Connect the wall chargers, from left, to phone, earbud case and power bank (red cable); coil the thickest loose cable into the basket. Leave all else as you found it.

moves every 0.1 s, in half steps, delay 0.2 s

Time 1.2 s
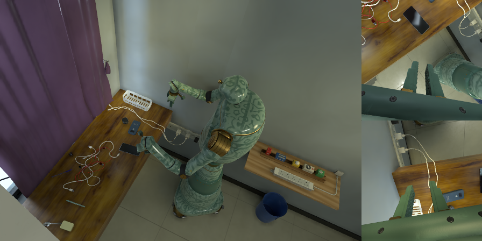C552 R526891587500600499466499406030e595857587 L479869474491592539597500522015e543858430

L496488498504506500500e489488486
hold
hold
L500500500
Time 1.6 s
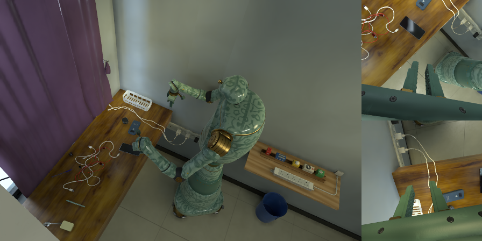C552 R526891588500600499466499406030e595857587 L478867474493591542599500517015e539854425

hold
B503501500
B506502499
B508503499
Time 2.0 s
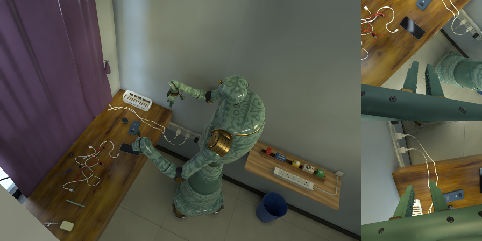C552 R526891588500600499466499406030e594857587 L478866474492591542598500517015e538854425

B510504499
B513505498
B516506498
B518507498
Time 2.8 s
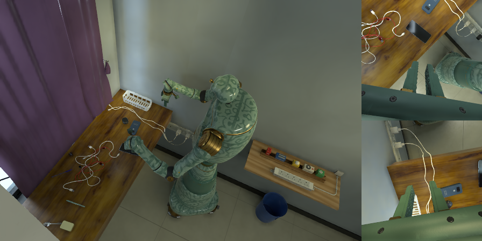C552 R513891588500600499465499406030e581857587 L463867475493591542599500516015e523854426

B527510497
B528511496
B530511496
B530511496
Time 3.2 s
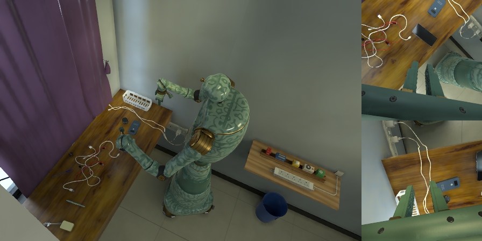C552 R501891589500600499464499407030e570857587 L451867477493591542599500515015e510854427

B531512496
B531512496
B531512496
B531512497
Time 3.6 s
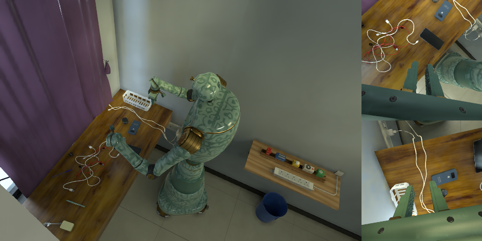C552 R486891590500600499462499407030e557857588 L434867478494591542599500514015e495854428

B531512497
B530511496
B529511496
B527510497
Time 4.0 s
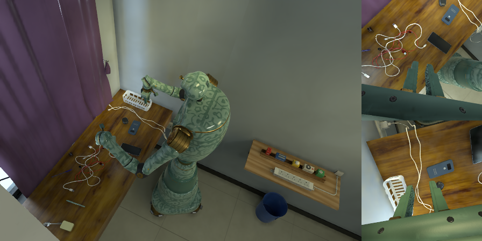C552 R475891591500600499462499408030e543857588 L421867480495591542599500513015e480854429

B526510497
B525510497
B523509497
B521508497
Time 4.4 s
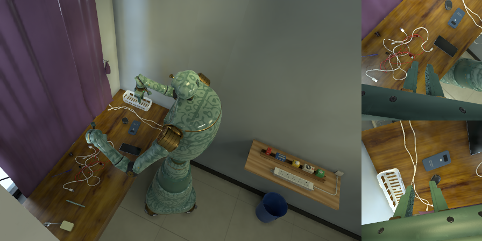C552 R462891593500600499461499408030e532857588 L408867482495591542599500512015e467854430

B518507497
B516506498
B514505499
B512504499
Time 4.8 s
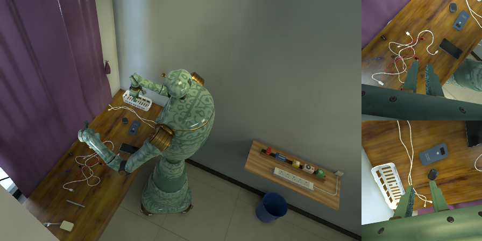C552 R455891594500600499460499408030e524857589 L400867483495591542599500511015e458854431

B509504499
B506503499
B504501499
hold
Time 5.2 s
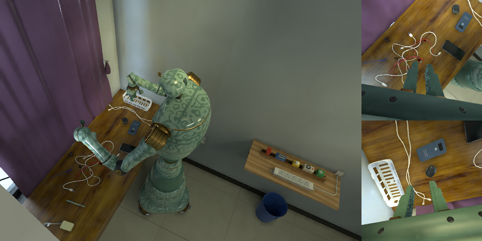C552 R451891594500600499460499408030e520857589 L395867484495591542599500511015e453854431

hold
hold
hold
hold
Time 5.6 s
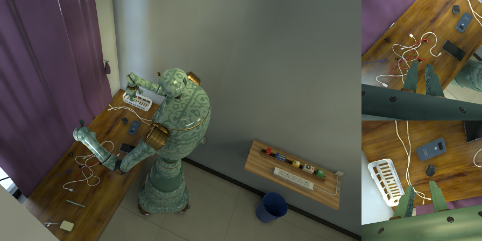C552 R451891594500600499460499409030e519857589 L395867484495591542599500511015e452854431

hold
R497500505504496502500
R495498511507492504500
R492498516512488504500
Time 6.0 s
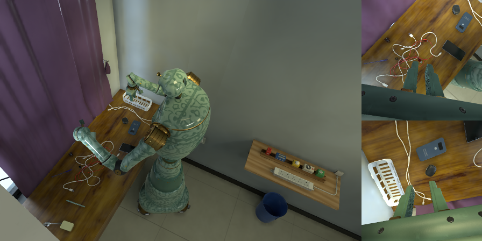C552 R450891595499600501461500408030e519857589 L395867484495591542599500511015e452854431

R489496521516484504500
R484494528520480506500
R479492532523474507500e501498507
R474488534527470509500e501496507
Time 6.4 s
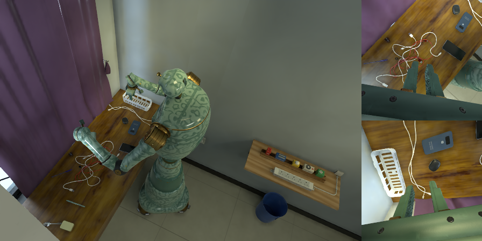C552 R447890600494599513474511404030e519857589 L395867484495591542599500511015e453854431

R466482539533466510500e500496504
R461476541537462510500e500498504
R457470541540458509500e500498504
R450462540545454509500e499496506
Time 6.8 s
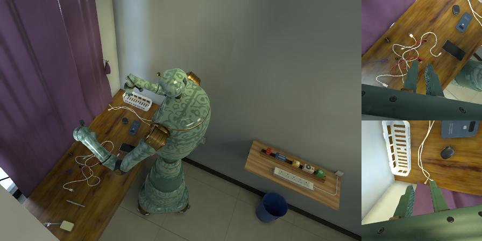C552 R439886608481592534498534406030e519856591 L395867484495591542599500511015e453854431

R443452536549450510500e501496507
R437444526554448510500e501498507
R431436516558444510500
R428428504563442510500
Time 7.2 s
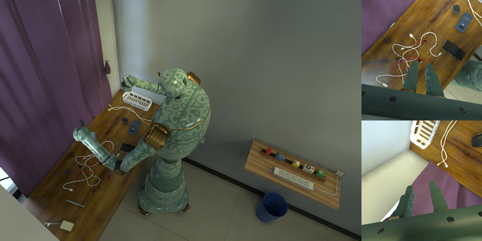C552 R428877615462577552524562425030e518855592 L395867484495591542599500511015e452854431

R426418491567440510500
R426412473571440510500e502496505
R428410452575438512500e503498504
R432410431578436511500e503496508
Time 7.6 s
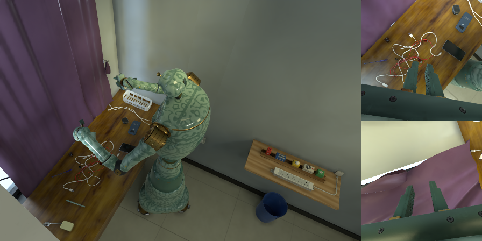C552 R412860613433545559541589479030e518854594 L395867484495591542599500511015e452854431

R441410413582436511500e503494511
R454412398585438514500e503494513
R466414390589442519500e503492515
R480420395592446523500e504490518
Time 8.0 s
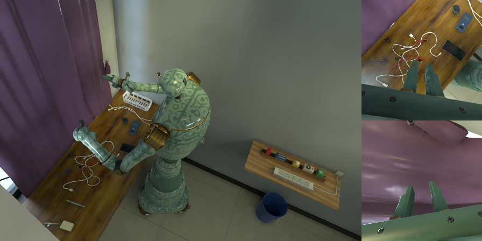C552 R398839593405503532522579557030e518853596 L395867484495591542599500511015e453854431

R493430409595452524500e506486523
R504444421601456527500
R512466428603458524500
R518496430604460517500
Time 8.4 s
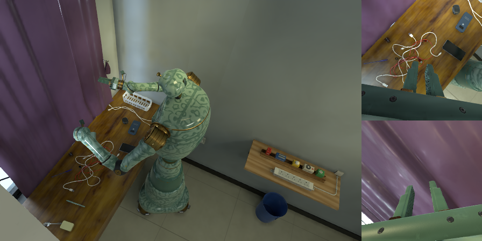C552 R397826574403477490485520597030e518850601 L395867484495591542599500511015e452854431

R521520437603460515500
R526544446599460508500e502482519
R530560459596462502500e500478522
R533572479593464498500e499480520
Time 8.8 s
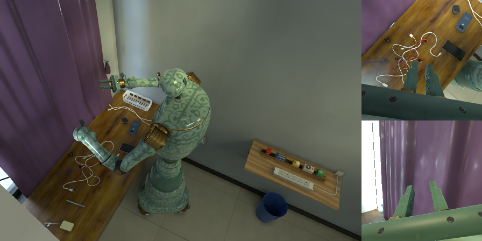C552 R402831561414492449460449576030e519845606 L395867484495591542599500511015e453854431

R536578496589464494500e496482516
R536574509581466492500e494482512
R536562517573468490500e489484508
R535546520566468489500e485486503
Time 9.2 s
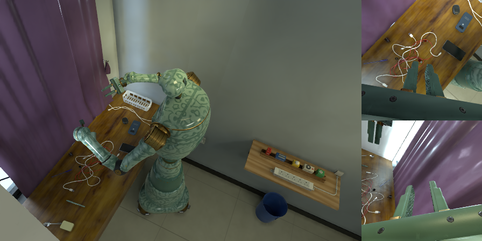C552 R409846560428527436446420527030e519841610 L395867484495591542599500511015e453854431

R534534526560470488500e481488502
R533526533556472488500e480490499
R531520541553474489500e481490497
R527514548552478491500e482490495
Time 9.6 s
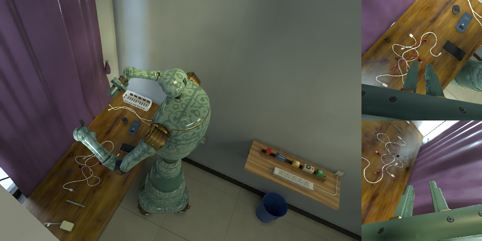C552 R416855565445560442440423477030e515839610 L395867484495591542599500511015e452854431

R526510554550480490500e482490495
R524504558548482489500e482492495
R523500561546486490500e484492496
R522496563543488491500e486492497
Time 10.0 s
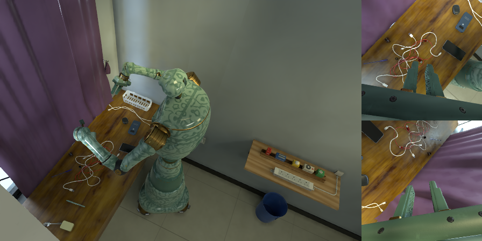C552 R422857577458582461442443442030e512838609 L395867484495591542599500511015e453854431

R519492564540488492500e486492497
R518488561539490491500e486492497
R515486557536492491500e487492498
R513484554533494492500e488494496
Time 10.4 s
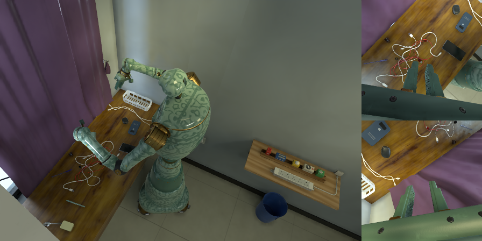C552 R426856591466593485446467423030e510836609 L395867484495591542599500511015e453854431

R513482549528496494500e490494497
R512482542523496494500e492496498
R510484537521496495500e492496498
R509486531518498496500e492496498
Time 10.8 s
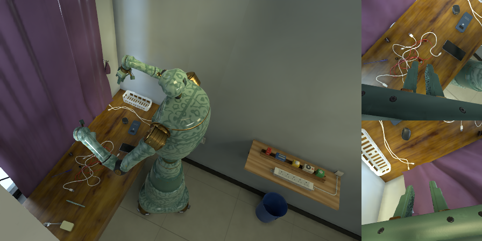C552 R429852602470595503449487415030e508835608 L395867484495591542599500511015e453854431

R507486526515498497500e495496497
R506488519513498497500e496498498
R503492511508500497500
R502496505
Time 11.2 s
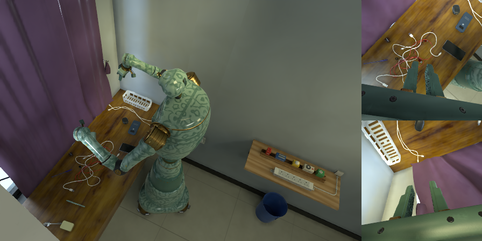C552 R430850608473595514450498413030e507834608 L395867484495591542599500511015e453854431

hold
hold
hold
R501502498
R501506498e504500509 L500506500e495498479
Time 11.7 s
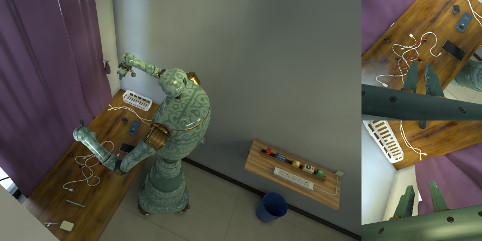C552 R430849608474595515450500413030e507834608 L395867484495591542599500511015e453854431

R500514500e508498520 L500514500e490498463
R500522500e508502524 L501522498e488502458
R500528500e509510522 L501528498e488510462
R500536500e508520520 L500536500e488516467
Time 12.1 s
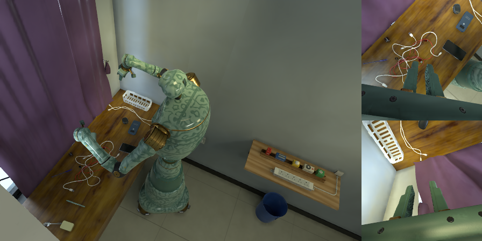C552 R430853608474595516450500414030e508834611 L395871484495591542599500511015e451854425

R502542501e506526519 L500542500e490522470
R502548501e507530517 L500548500e492526471
R500554500e508532515 L501552498e493528474
R500550500e504532513 L501548498e495528479
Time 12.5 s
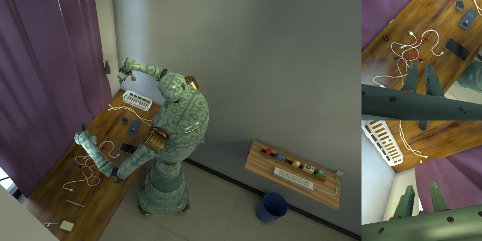C552 R430864608474595515450500414030e509839615 L395881484495591542599500511015e449858419

R500542500e503532511 L500542500e493528483
R501538498e501532512 L502540501e492528485
R503540499e501532512 L500540500e494530486
R500540500e501532512 L501538498e493530487
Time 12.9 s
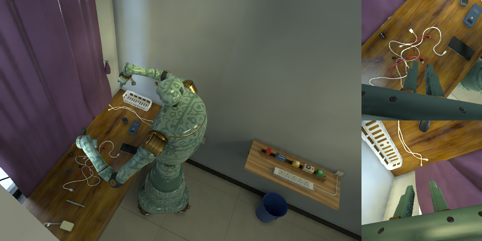C552 R430872608474595515450500414030e510847618 L395890484496591542599500511015e447865415

R500540500e499532511 L501540498e493530487
R502540501e499534511 L500540500e492530489
R500542500e501534512 L500542500e492530489
R501542498e499534511 L502540501e492532489
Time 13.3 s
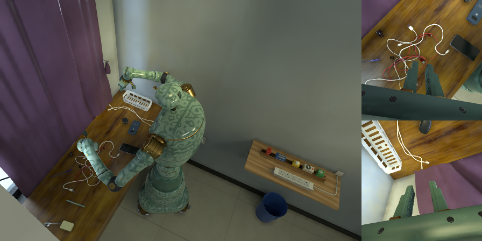C552 R430883608474595516450500414030e510854620 L395900484496591542599500511015e446871412

R500542500e499536511 L501542498e492532489
R502540501e499534511 L500542500e492532489
R500542500e499534511 L500542500e492532489
R500540500e497534510 L500540500e491532491
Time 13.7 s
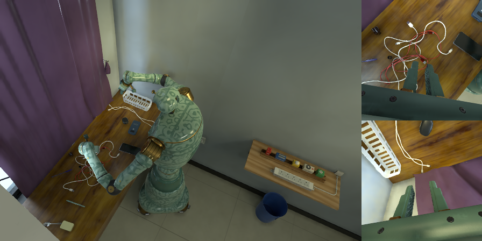C552 R430891608474595516450500414030e510861623 L395908484496591542599500511015e444878409

R500542500e499536511 L501542498e491532491
R503544499e499536511 L501544498e492532489
R501542498e499536511 L501542498e491532491
R500540500e496534512 L500540500e491530491
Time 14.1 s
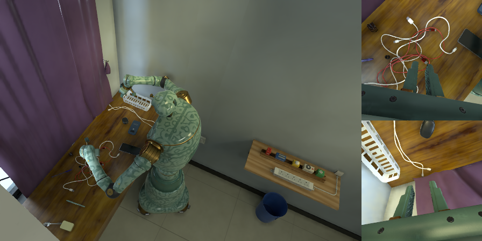C552 R430902608474595516450500414030e509869625 L395919484496591542599500511015e443885407

R500540500e498534513 L500540500e490532493
R502540501e496534512 L500540500e491532491
R501542498e498536513 L502542501e491530491
R500544500e498536513 L503544499e491530491
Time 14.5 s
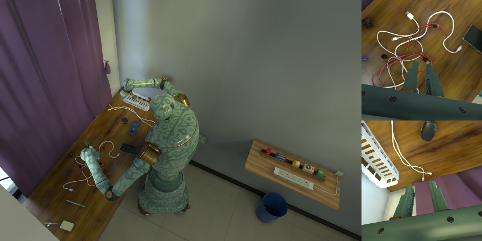C552 R430909608474595516450500414030e509877628 L395927484496591542599500511015e441892405

R502496501 L500496500e500500500
R504506500 L504512502
hold
hold
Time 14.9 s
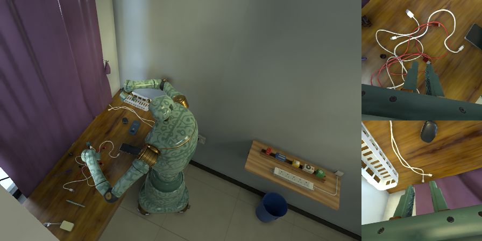C552 R430911608474595516450500414030e509878628 L395928484496590542599500511015e440894405

hold
R491504504
R478508509500502500500
R459512515500504500500
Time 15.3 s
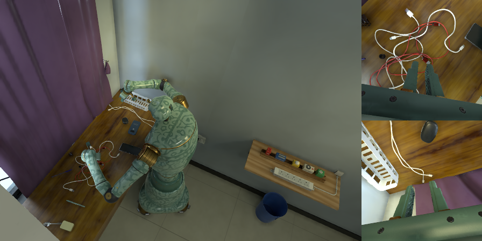C552 R429911609474595516450500414030e508879628 L395928484496590542599500511015e440894405

R444516521500506500500
R435518525502506501500
R433520526501506503500
R435518525501506503500
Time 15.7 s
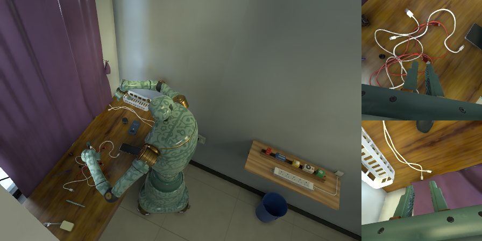C552 R416916614475595517446500416030e500880623 L395928484496591542599500511015e440894405

R439516523501506503500
R453512516
R469508511502502501500
R486504506
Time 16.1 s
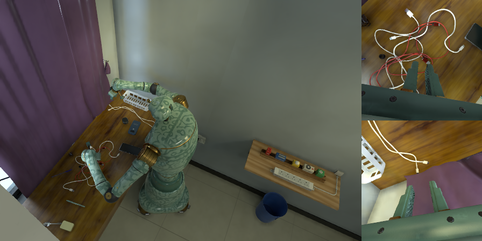C552 R405919618475595517443500418030e490880616 L395928484496591542599500511015e440894405

hold
hold
hold
hold
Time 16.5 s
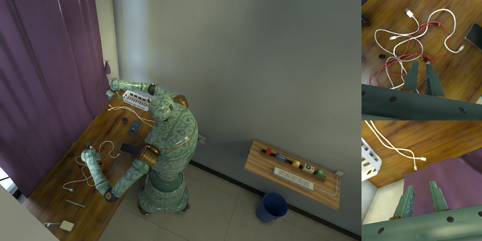C552 R404920618475595518443500418030e488879615 L395928484496591542599500511015e440894405

hold
R502504501 L500504500e496494495
R500518500e498526499 L500518500e489490487
R500536500e497548501 L500536500e484496483
R500552500e495558504 L498548499e484508483
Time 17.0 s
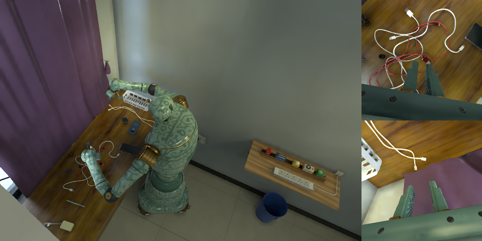C552 R404921618475595518443500418030e488882615 L395930484496591542599500511015e439893403

R499556502e496558507 L498554499500500500500e486516488
R500550500e496554507 L501548498e488522489
R501540498e497548510 L503540499e488522492
R501536498e496544512 L502536501e488522492
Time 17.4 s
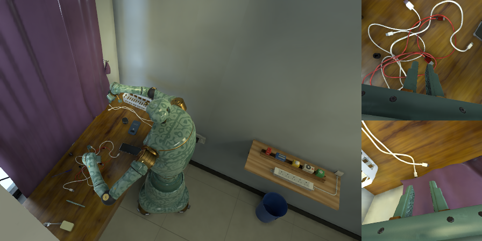C552 R403934618475595518443500418030e488894616 L395943484496591542599500511015e436896401

R502532501e497542514 L500534500e488520492
R502522501e496538516 L501524498e487518491
L501506498e493504492
R501496498
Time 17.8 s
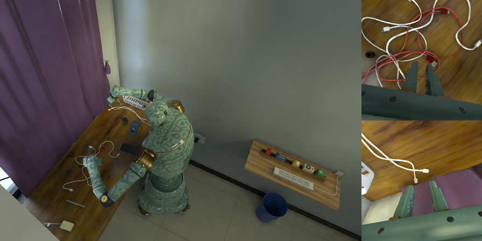C552 R404940618475595518443500418030e487904619 L395949484496591542599500510015e434900399

hold
hold
hold
R496510507500502500494
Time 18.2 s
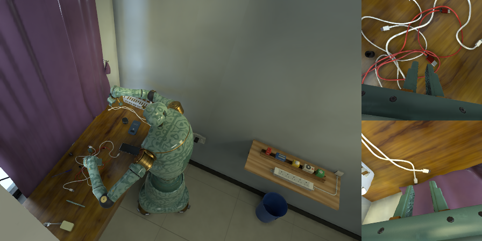C552 R404940618475595518443500418030e487904619 L395949484496591542599499510015e434900398

R494520517
R486534531498504499500
R479546541498506499500
R476550546499506497500
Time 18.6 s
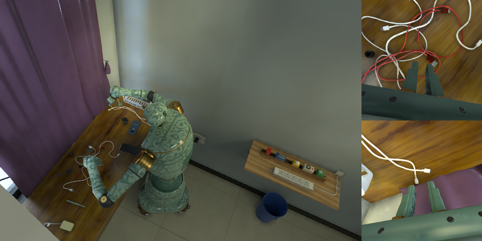C552 R402944622476595518441500419024e486904618 L395949484496591542599500510015e434900398

R477548544499506497500
R482536536500506500500
R488522523499504502500
R495508511 L502498501
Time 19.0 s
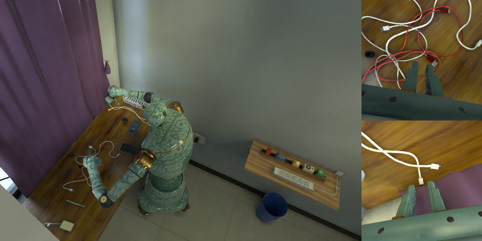C552 R397954631479596517438500422024e481904613 L395949484496591542599499510015e434900398

hold
hold
R502500501
hold
R499506502500502500500
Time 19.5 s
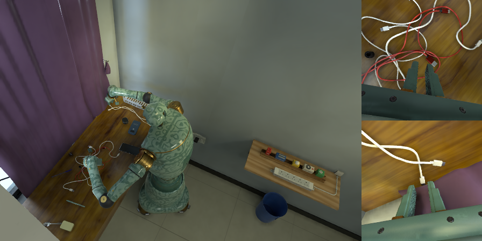C552 R396956632478596517437500422024e480904613 L395949484496591542599499510015e433900399

R497512501500504500500
R495518502500508500500
R494522504500508500500
R495518502500506500500
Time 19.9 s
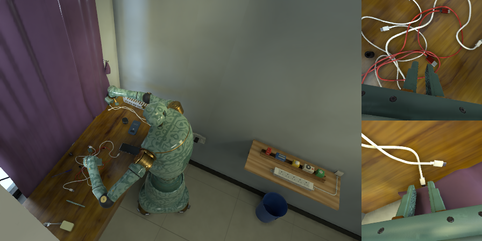C552 R395959633479596518434500425024e479904611 L395949484496591542599499510015e433900399

R497514501502506501500
hold
R500502500
hold
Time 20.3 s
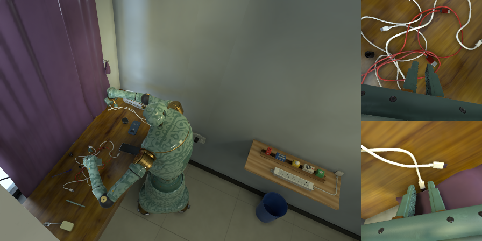C552 R394962633480596519431500427024e477904609 L395949484496591542599499510015e433900399

hold
hold
hold
R502498501
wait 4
R503502499
R503506499
R500506500
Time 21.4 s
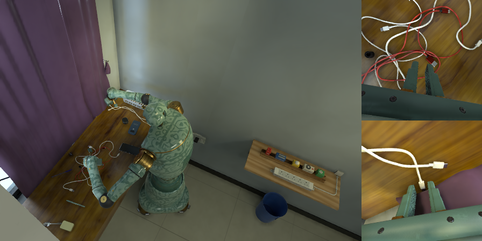C552 R395962633480596519432500427024e477904609 L395949484496591542599499510015e433900399

R500506500
R500506500
R500506500
R500506500
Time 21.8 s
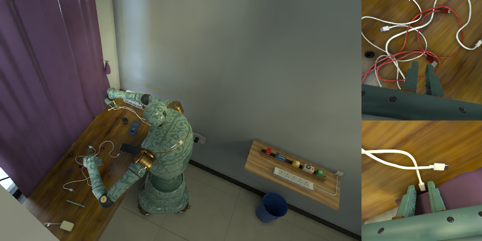C552 R395963633480596519432500427024e477904609 L395949484496591542599499510015e433900399

R501504498
R500500500
hold
hold
hold
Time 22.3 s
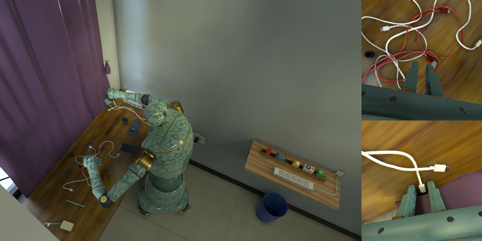C552 R394964633480596519431500427024e476904608 L395949484496591542599499510015e433900399

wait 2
R503500499500500500496
hold
R502500501500500500496
hold
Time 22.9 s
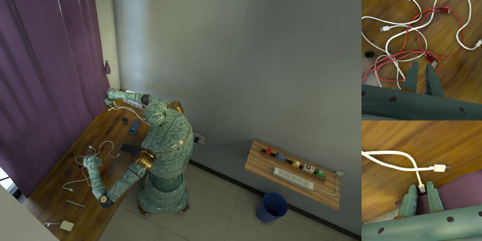C552 R394964633480596519432500427020e477905608 L395949484496591542599499510015e433900398

R502500501500500500496
hold
R502500501500500500497
hold
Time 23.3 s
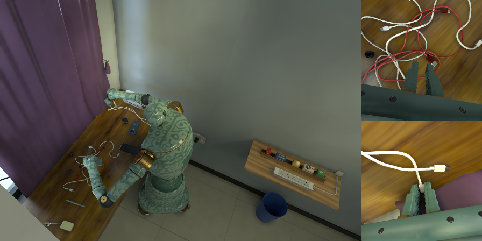C552 R394964633479596519432500427012e477905609 L395949484496591542599499510015e433900398

R500500500500500500497
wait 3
R500500500500500500495
hold
hold
